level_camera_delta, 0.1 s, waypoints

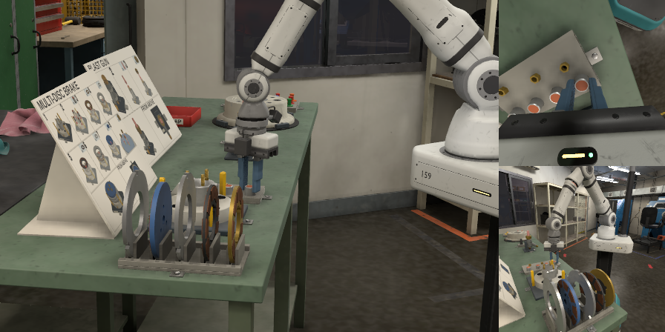R 9 509 1766, -1 100 0, 85 1 -52, 22. Base. Camera 545, 0 25 97, 100 -2 0

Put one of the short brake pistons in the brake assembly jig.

R499482498500501500478 B500500501
